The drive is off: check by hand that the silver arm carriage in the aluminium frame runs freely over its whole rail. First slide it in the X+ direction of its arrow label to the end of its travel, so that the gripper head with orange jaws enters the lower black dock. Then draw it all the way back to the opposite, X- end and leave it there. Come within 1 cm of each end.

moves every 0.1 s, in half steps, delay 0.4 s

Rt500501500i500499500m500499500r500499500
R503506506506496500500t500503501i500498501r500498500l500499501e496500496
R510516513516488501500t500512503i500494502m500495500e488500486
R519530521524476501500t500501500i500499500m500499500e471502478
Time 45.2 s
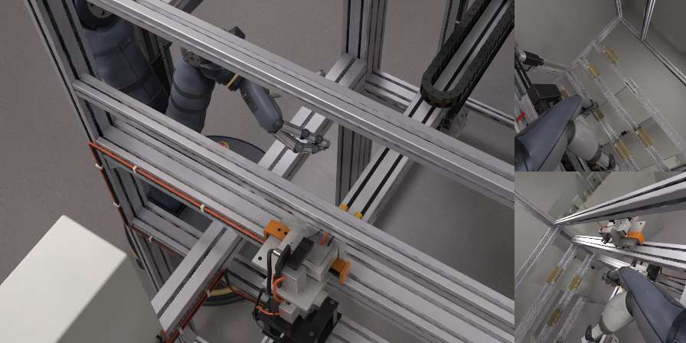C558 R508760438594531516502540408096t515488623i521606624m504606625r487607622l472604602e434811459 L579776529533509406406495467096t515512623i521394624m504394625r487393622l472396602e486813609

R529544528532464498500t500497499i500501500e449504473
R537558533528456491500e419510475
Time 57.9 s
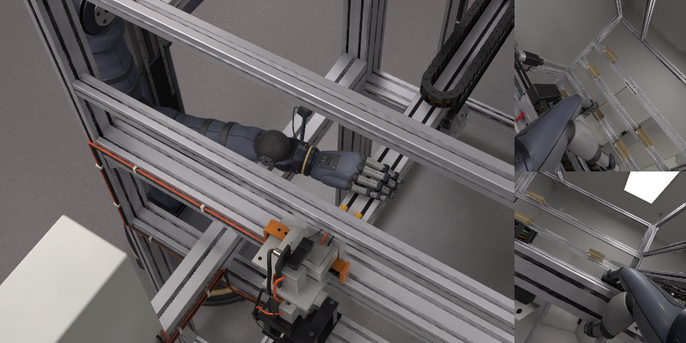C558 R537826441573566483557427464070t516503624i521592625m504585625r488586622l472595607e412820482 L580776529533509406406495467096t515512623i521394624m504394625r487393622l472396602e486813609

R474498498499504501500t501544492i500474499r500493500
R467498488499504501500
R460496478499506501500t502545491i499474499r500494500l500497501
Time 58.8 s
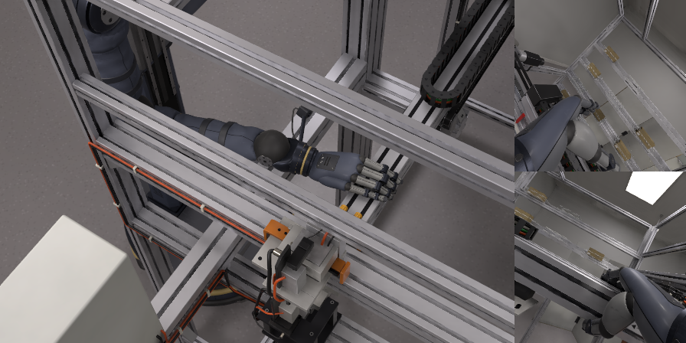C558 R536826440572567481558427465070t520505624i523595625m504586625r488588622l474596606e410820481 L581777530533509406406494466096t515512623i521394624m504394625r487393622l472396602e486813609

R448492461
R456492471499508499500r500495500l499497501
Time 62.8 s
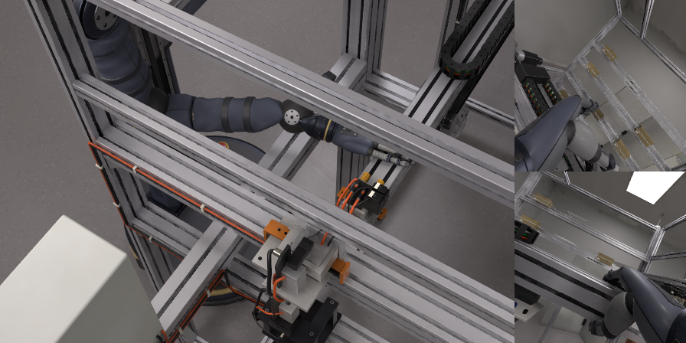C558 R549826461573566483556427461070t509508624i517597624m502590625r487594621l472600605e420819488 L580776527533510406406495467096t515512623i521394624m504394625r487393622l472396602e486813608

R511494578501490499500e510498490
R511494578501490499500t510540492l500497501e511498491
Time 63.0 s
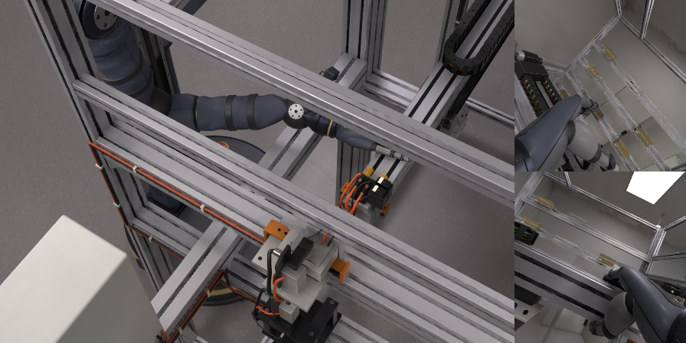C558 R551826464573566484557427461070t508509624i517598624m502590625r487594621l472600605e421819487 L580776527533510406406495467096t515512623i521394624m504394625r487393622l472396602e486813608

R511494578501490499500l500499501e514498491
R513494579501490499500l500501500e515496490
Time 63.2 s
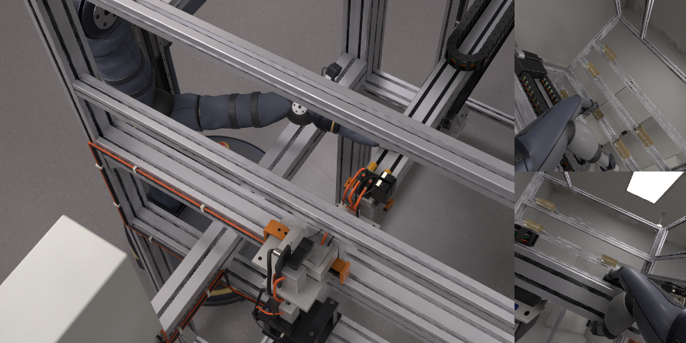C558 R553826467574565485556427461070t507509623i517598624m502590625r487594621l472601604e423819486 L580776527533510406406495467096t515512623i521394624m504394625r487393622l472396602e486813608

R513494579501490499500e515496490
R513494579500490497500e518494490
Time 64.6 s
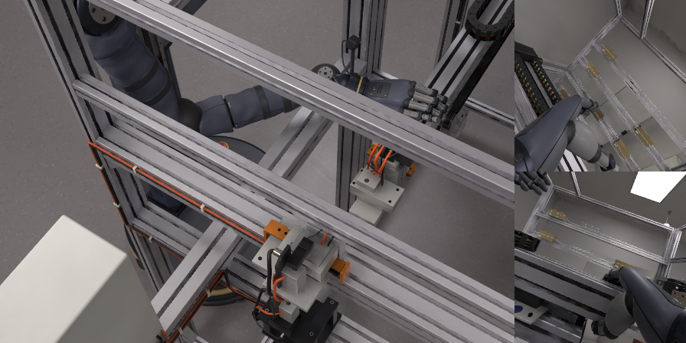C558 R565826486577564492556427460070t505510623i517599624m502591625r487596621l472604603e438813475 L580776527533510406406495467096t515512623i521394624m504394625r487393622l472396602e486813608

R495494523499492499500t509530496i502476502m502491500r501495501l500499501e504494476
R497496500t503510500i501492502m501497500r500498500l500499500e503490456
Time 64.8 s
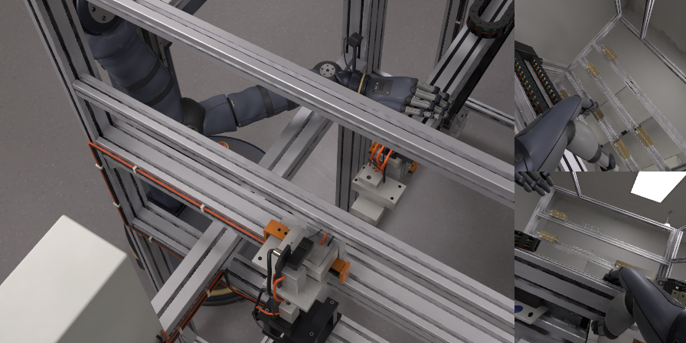C558 R566826488577564492556427460070t505511623i517599624m502591625r487596621l472604602e440813475 L580776527533510406406495467096t515512623i521394624m504394625r487393622l472396602e486813608

R497496497t499500500i500501500m500501500r500501500l500499500e502492469
R496494501t498499500i500503500m499503500r499503500
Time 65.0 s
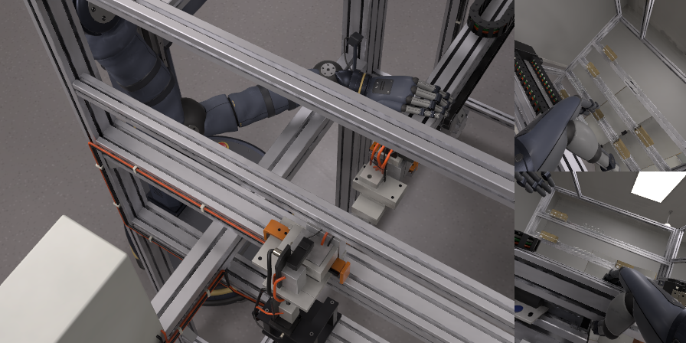C558 R567826489577564492556427461070t505511623i517599624m502591625r487596621l472604602e440813475 L580776527533510406406495467096t515512623i521394624m504394625r487393622l472396602e486813608

R492492503t498499500i500504500m500504500r500505500l500499500
R487490502i500503500m500503500r500504500l500499500
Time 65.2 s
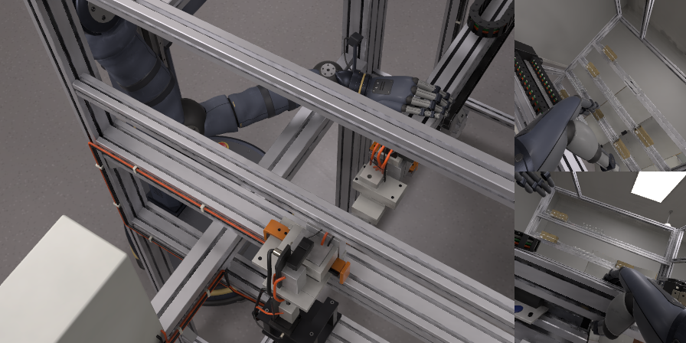C558 R567826489577563493556427461070t505510623i517599624m502591625r487596621l472604602e440812472 L580776528533510406406495467096t515512623i521394624m504394625r487393622l472396602e486813608

R478480509t503492500i501505500m501507500r500507500l499501499
R468468516t508481499i503504500m502512500r500506500l498506497
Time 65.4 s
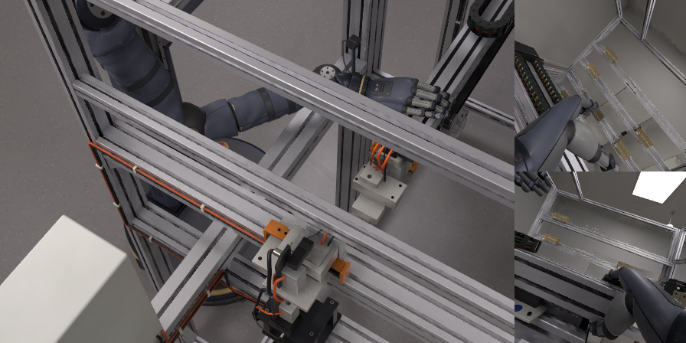C558 R567826488577563494557427463074t506507623i517600624m502591625r487595621l473603603e441811469 L579776530533509406406495466096t515512623i521394624m504394625r487393622l472396602e486813609

R461454521t511479497i503502500m503511499r500505500l499506497
R462444516t507491499i502499501m502504500
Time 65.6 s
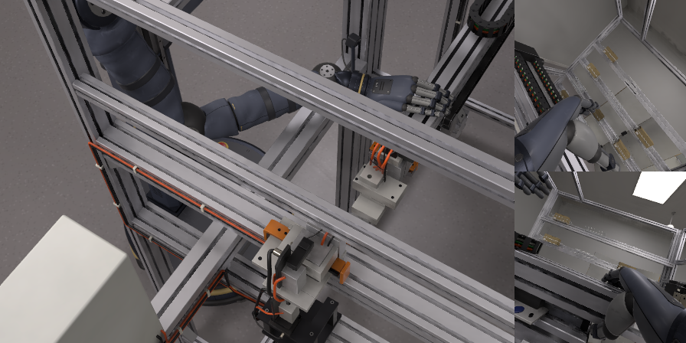C558 R567825489578563495557427463078t504505623i517602624m501594625r487597621l473601604e441811469 L580776530533509406406495466096t515512623i521394624m504394625r487393622l472396602e486813609

R473424508t503501501i501499501r501501500l500501499e497498483
R486412497i501499500m500498500e514490477
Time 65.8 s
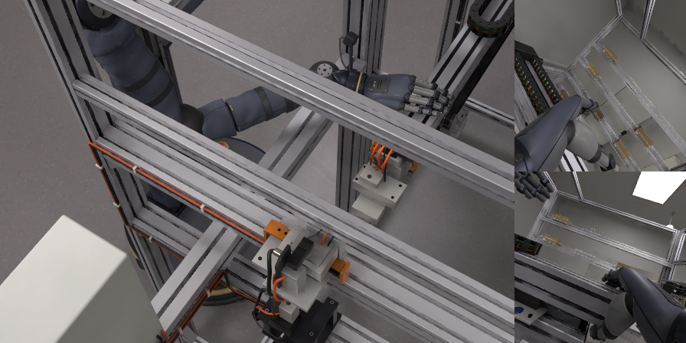C558 R565824489577563495557427463083t504503623i517604624m501598625r487600621l474599605e439812468 L580776529533509406406495467096t515512623i521394624m504394625r487393622l472396602e486813608

R498416493e522486480
R501432493m500499500e522486485
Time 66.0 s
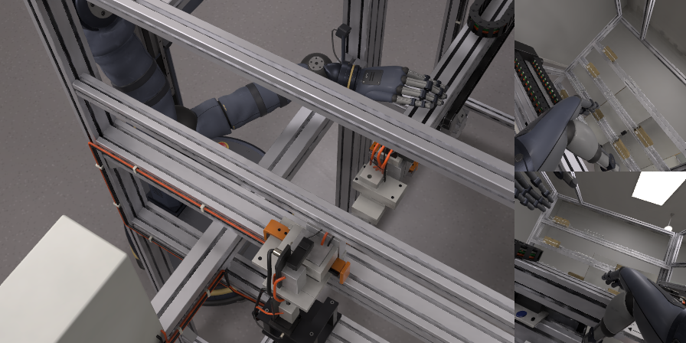C558 R560819491577563494557427463096t512486622i519607623m503608625r487606621l472603603e436813468 L579776529533509406406495467096t515512623i521394624m504394625r487393622l472396602e486813608

R501452496
R501470499
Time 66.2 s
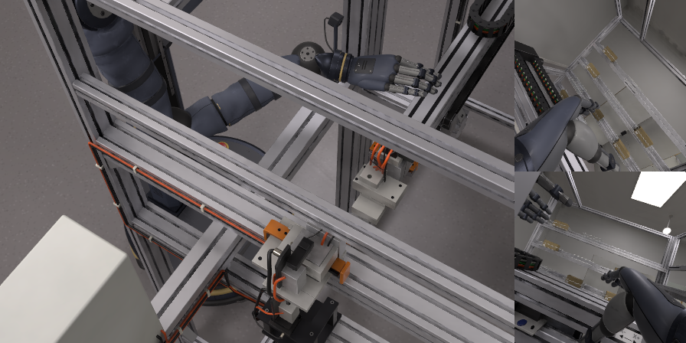C558 R557813493577563494557427463096t515484622i520606624m504608625r487607621l472604602e435813466 L579776529533509406406495467096t515512623i521394624m504394625r487393622l472396602e486813608

hold
R500496500
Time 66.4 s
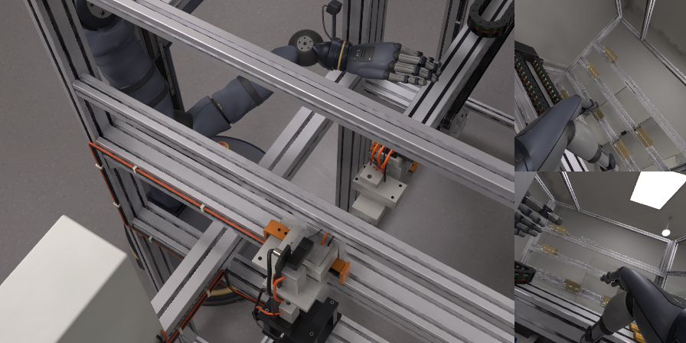C558 R557802492577563494557427463096t515487623i520602625m504607625r488607621l473601604e437811464 L579776529533509406406495467096t515512623i521394624m504394625r487393622l472396602e486813608

hold
R500500500
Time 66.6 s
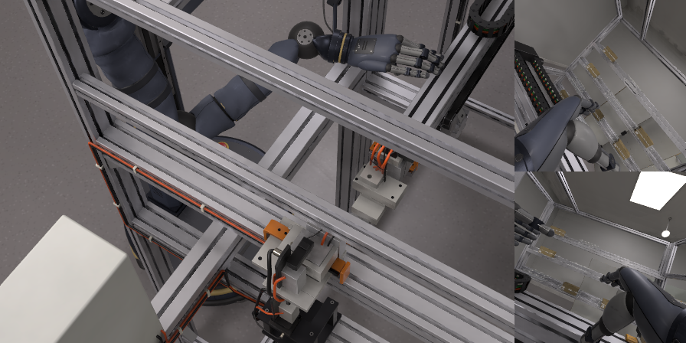C558 R557796491577563494557427463096t515487623i521601626m504606625r488607621l473601604e439810463 L580776529533509406406495467096t515512623i521394624m504394625r487393622l472396602e486813608

hold
hold
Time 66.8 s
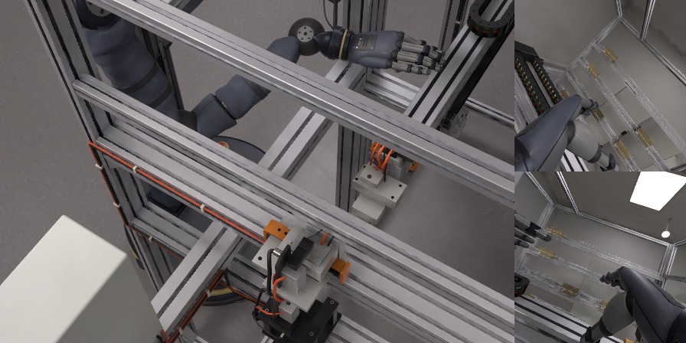C558 R557794491577563494557427463096t515487623i521601626m504606625r488607621l473601604e440810463 L579776529533509406406495467096t515512623i521394624m504394625r487393622l472396602e486813608

hold
R500502500
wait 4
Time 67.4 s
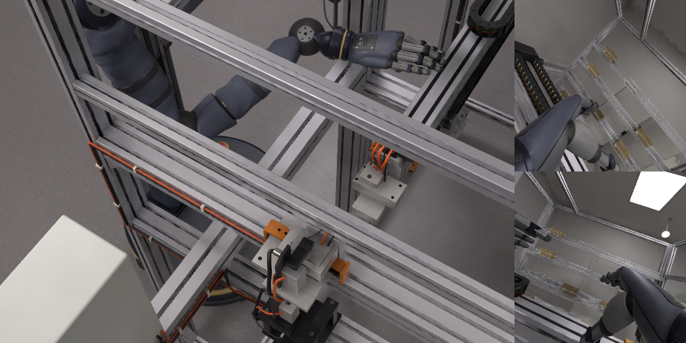C558 R557794491577563494557427463096t515487623i521601626m504606625r488607621l473601604e440810463 L579776529533509406406495467096t515512623i521394624m504394625r487393622l472396602e486813608

hold
hold
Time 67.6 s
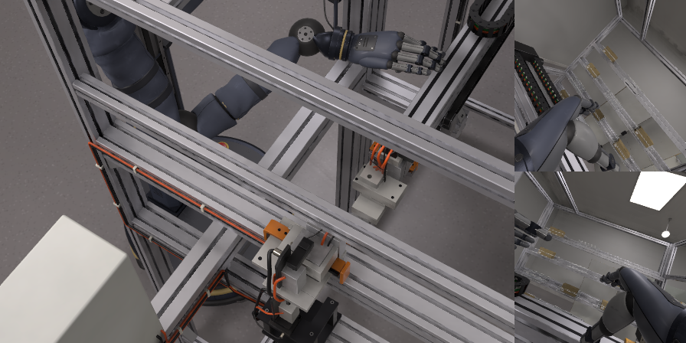C558 R557795491577563494557427463096t515487623i521601626m504606625r488607621l473601604e440810463 L579776529533509406406495467096t515512623i521394624m504394625r487393622l472396602e486813608

hold
hold
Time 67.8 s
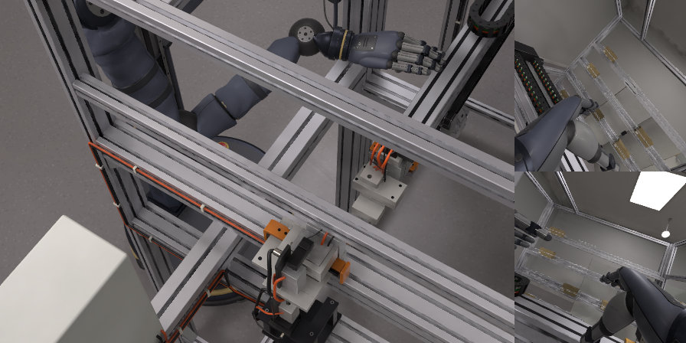C558 R557795491577563494557427463096t515487623i521601626m504606625r488607621l473601604e440810463 L579776529533509406406495467096t515512623i521394624m504394625r487393622l472396602e486813608

hold
hold
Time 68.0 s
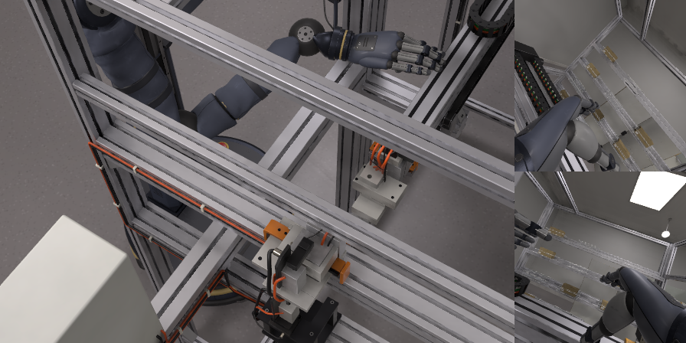C558 R557795491577563494557427463096t515487623i521601626m504606625r488607621l473601604e440810463 L579776529533509406406495467096t515512623i521394624m504394625r487393622l472396602e486813608

hold
hold
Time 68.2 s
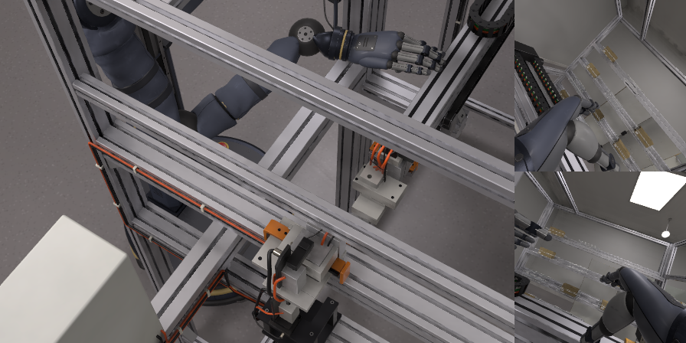C558 R557795491577563494557427463096t515487623i521601626m504606625r488607621l473601604e440810463 L579776529533509406406495467096t515512623i521394624m504394625r487393622l472396602e486813608

done
